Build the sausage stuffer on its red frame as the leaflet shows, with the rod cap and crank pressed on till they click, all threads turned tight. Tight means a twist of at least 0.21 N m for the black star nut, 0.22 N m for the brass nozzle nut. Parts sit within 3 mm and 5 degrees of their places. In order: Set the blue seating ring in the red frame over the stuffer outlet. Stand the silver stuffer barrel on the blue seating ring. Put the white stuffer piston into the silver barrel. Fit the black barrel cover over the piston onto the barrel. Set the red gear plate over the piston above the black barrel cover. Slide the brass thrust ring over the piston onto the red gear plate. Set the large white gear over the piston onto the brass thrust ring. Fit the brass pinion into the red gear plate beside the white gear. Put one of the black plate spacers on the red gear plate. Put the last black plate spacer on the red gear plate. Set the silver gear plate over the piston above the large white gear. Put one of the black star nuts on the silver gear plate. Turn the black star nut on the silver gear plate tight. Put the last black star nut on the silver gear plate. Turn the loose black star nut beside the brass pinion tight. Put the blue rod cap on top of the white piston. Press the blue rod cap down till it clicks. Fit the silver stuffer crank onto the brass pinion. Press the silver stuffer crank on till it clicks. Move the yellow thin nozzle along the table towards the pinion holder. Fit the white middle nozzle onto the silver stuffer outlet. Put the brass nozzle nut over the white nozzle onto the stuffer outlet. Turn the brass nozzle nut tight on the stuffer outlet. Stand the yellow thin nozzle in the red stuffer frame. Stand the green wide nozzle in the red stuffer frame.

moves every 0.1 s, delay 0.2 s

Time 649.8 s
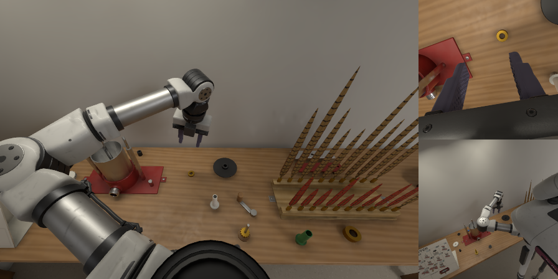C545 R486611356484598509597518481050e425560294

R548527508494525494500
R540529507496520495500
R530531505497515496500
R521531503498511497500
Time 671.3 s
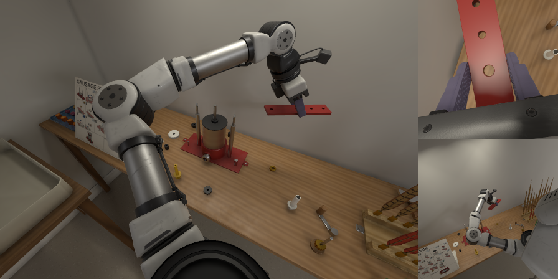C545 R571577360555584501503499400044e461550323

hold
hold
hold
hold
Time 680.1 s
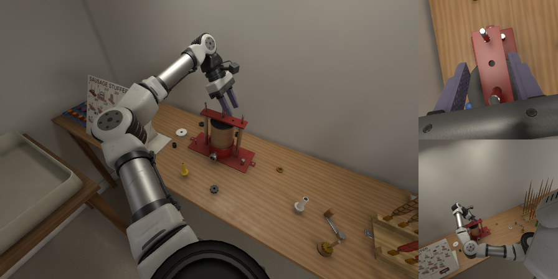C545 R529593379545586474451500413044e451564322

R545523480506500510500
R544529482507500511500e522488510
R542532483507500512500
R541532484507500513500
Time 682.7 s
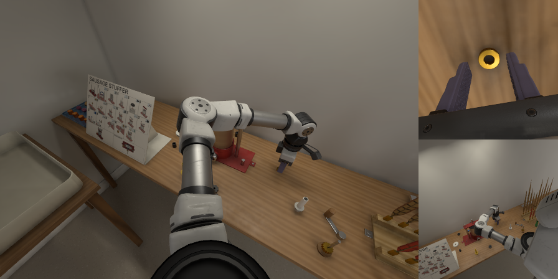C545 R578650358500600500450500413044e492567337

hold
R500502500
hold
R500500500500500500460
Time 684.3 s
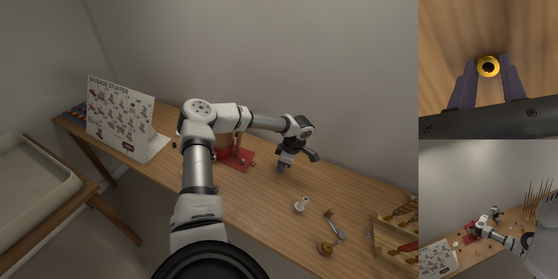C545 R578651358500600500450500413027e492568337

R499444500500500501500
R499443501
R497444502
R491445504
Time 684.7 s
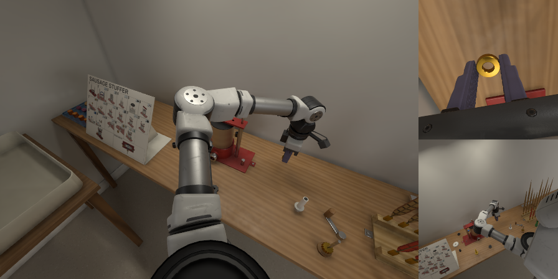C545 R578628358500600500450500413027e490555334

R484447507e487484493
R473454513e480495495
R464462517
R457472520
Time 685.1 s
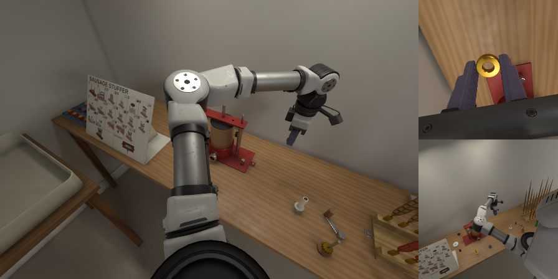C545 R574608360500600500450500413027e487548332

R453477522
R451482523
R450484523
R450484522
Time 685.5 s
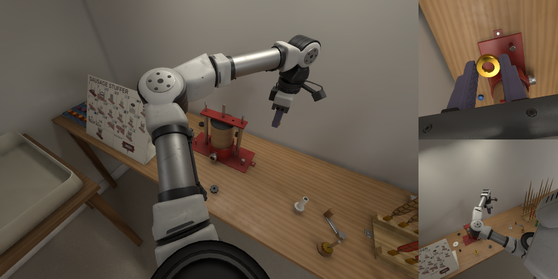C545 R558595368500600500450500413027e476546328

R450483523
R450483523
R451484523
R452485522
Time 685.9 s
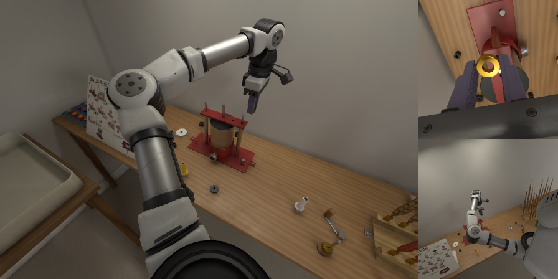C545 R534587379500600500450500413027e463545322

R455489520
R466500515
R478511510
R489514505
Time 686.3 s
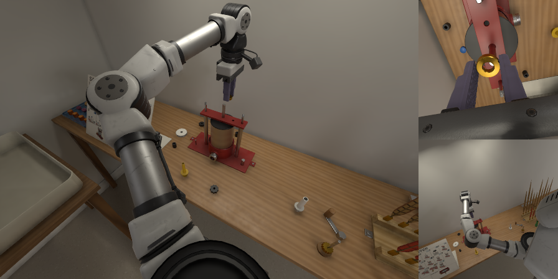C545 R517581387500600500450500413027e458544320

R496511502
hold
hold
R500500500
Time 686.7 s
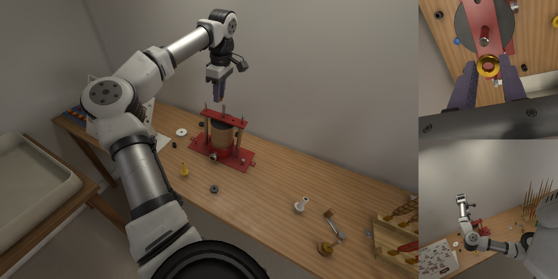C545 R510586390500600500450500413027e456547319

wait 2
R504501498
R508501496
R512501493
R512502493
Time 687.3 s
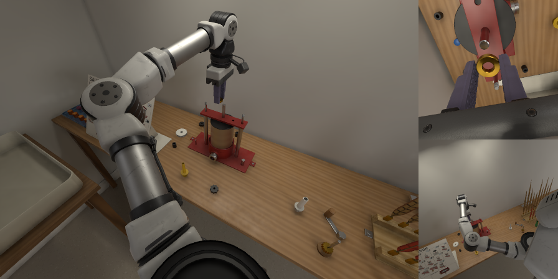C545 R512587389500600500450500413027e456547319

R509505495
R504506498
R501506499
R500505500
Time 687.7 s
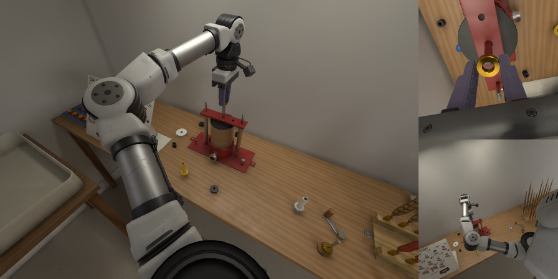C545 R516588387500600500450500413027e456547320

R500503500
hold
hold
R500504500
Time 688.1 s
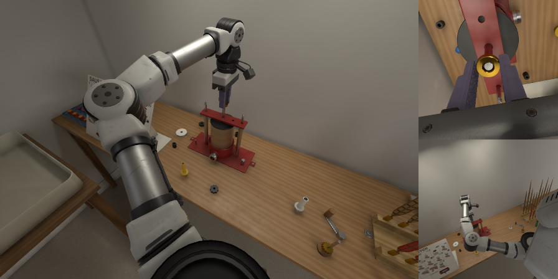C545 R516590387500600500450500413027e456548320

R500510500
R500519500
R500525500
R500525500
R500520500500500499500
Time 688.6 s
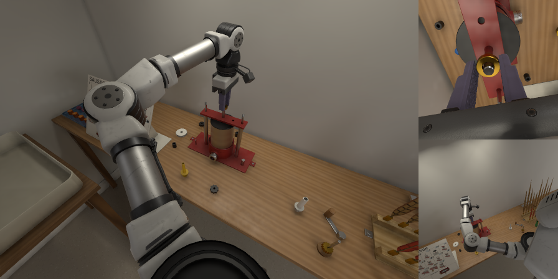C545 R516595387500600500450500413027e454551320

R500513500
R500508500
R500504500
hold
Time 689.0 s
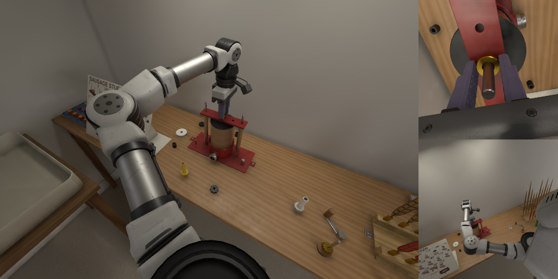C545 R516602387501600500450500413027e453554320

hold
R500500500500500500513
hold
hold
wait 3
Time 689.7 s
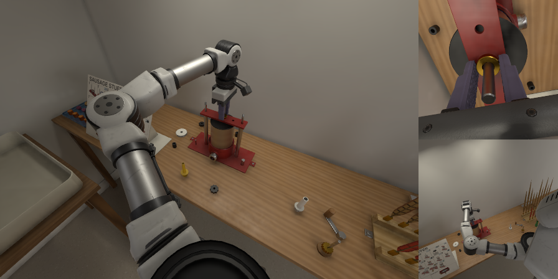C545 R516603387501600500450500413032e453555321

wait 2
R500494500
R499488501
R492484504
R483485509500500500536
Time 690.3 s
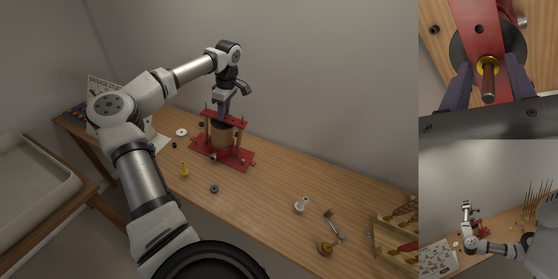C545 R516603387501600500450500413040e453554320

R470489517500499500500
R460494523500498500500
R455503526500494500500
R456512526500490500500
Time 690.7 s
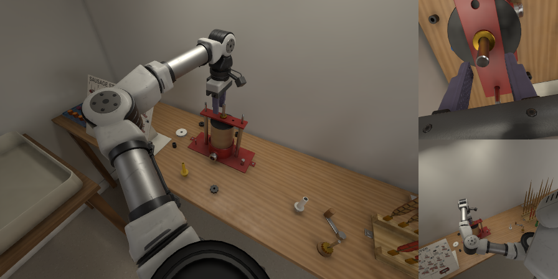C545 R506596392501600500451500413042e452552319

R460523524500486501500
R464531522500483501500
R470536518500482500500
R474538516500481500500
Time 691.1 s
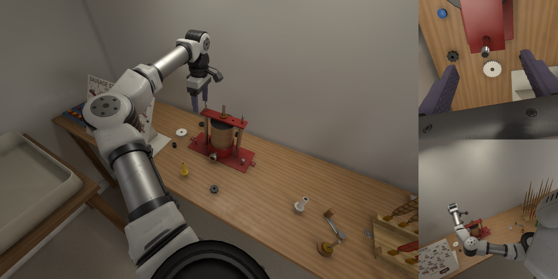C545 R491601401501600500462500407076e452556320

R476538515500481501500
R476538515500481501500
R477538515501481500500
R476538514501481500500
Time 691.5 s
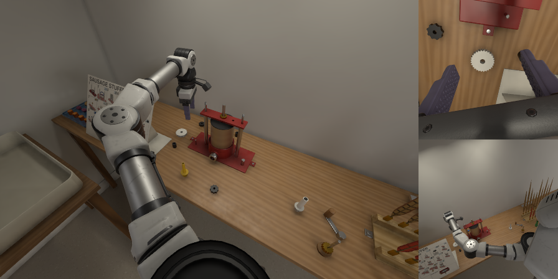C545 R479616408500600499488499401076e452564322

R478538513500483500500
R481538512500485500500
R487534509500489501500
R492528505500494501500
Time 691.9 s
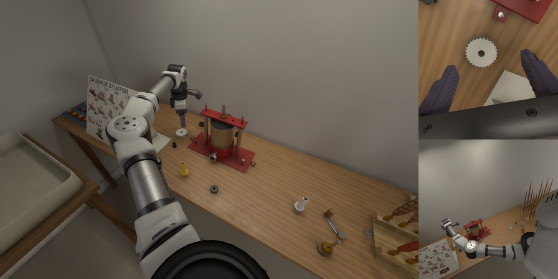C545 R469632414501600499515499401076e454572325

R497519502
R499512501501499500500
R500505500
hold
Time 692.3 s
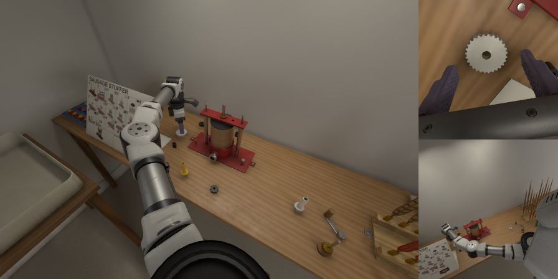C545 R465644417500600499526499403076e457579327

R500500500
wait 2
R499505500
R499511501
R499517501
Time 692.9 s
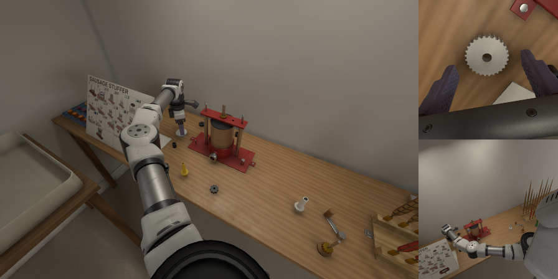C545 R465645417500600500526500403076e457580327

R499518501
R500514500
R500510500
R500505500
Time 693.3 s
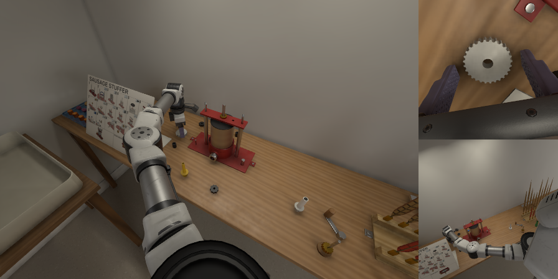C545 R464652417500600500526500403076e458583327

hold
R500500500500500500460
R500500500500500500460
R500500500500500500460
hold
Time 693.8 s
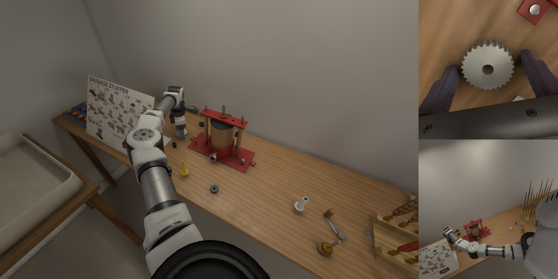C545 R464654417500600500526500403076e458584327

hold
R500500500500500500460
R500500500500500500490
R500500500500500500490
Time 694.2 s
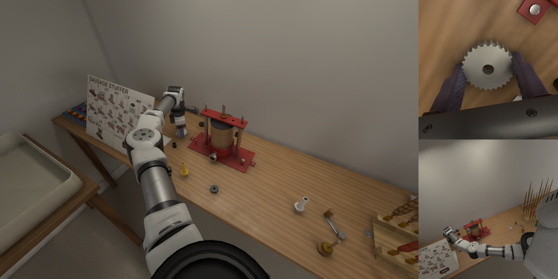C545 R464654417500600500526500403053e458584327

R500500500500500500490
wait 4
R500494500
R500486500
R500473500
R500463500
R500453500
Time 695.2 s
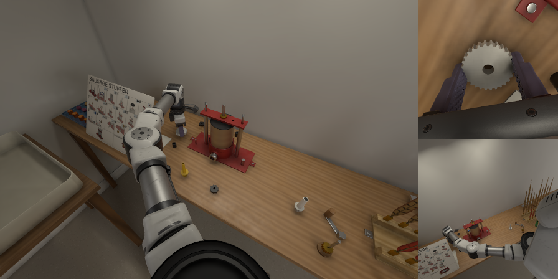C545 R465648417500600500526500403053e457581327

R500448500
R500446500
R500447500
R503447498499501500500
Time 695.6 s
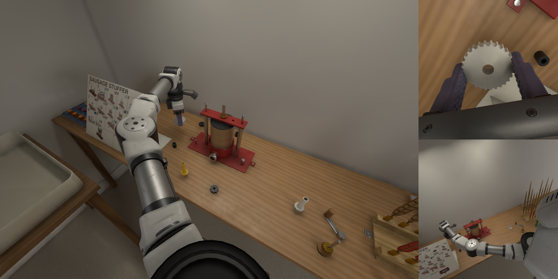C545 R465627417500600500526500403053e457571326

R509448494499502500500
R515451489500503500500
R522455483500504500500
R529462478500505500500
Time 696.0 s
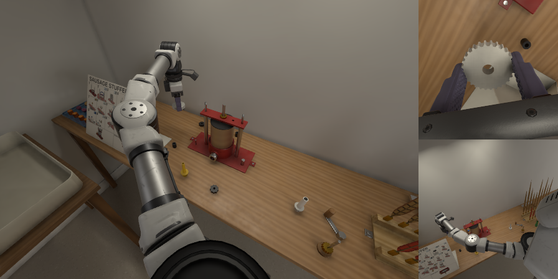C545 R468606415500600500524500403053e458560325

R534469475500506500500
R537474472499507500500
R539477471499507499500
R540478471500507499500
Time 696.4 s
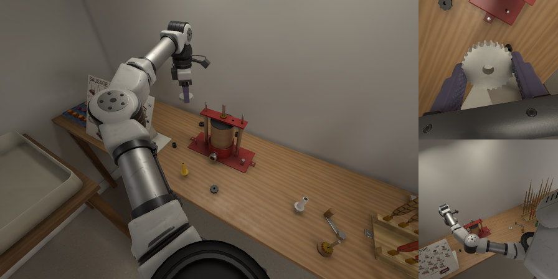C545 R479593406499600500517500401053e455553321

R540480471500507500500
R537482472500507500500
R534487475499507499500
R525498482499505499500
